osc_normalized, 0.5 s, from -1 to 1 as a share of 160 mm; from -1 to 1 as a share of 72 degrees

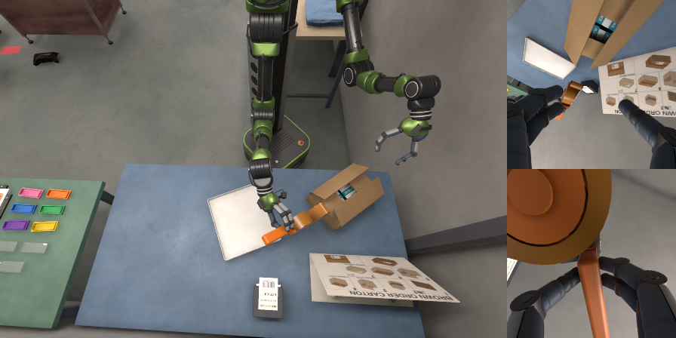R 641 -606 1074, 99 -16 -1, 7 42 91, 16, tips 0 -18 144, 12 15 146, -12 16 146. L 692 -154 1160, 5 -68 -73, 97 20 -12, 67, tips 0 42 146, 12 -42 147, -12 -42 147. Base. Camera 698 -777 1910, -34 25 -91, 64 77 -3

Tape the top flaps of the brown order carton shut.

[0.001, 0.001, -0.301, 0.000, 0.000, 0.000, 0.98, 0.000, 0.000, 0.000, 0.000, 0.000, 0.000, 0.000, 0.000, 0.000, -0.001, 0.003, -0.299, 0.000, 0.000, 0.000, -0.06, 0.000, 0.000, 0.000, 0.000, 0.000, 0.000, 0.000, 0.000, 0.000, 0.000, 0.000, 0.000]
